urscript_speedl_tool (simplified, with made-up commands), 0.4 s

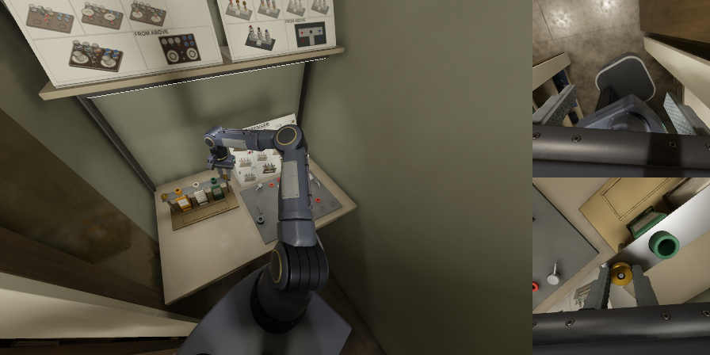R -196 635 576, 0 100 0, -99 1 15, 27. L -411 389 -215, 0 100 0, -19 0 98, 110. Base. Head -45 48. Camera 779, 0 75 66, 100 0 0

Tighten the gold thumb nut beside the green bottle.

right: speedl(in_tool([0.000, -0.001, 0.000, 0.00, 0.02, 2.13]), a=5)
right: rq_move(255)
left: speedl(in_tool([-0.001, 0.000, 0.000, 0.00, 0.00, 0.00]), a=5)
left: rq_move(0)
set_base([0.000, 0.000, 0.000])
set_head([0.00, 0.00])
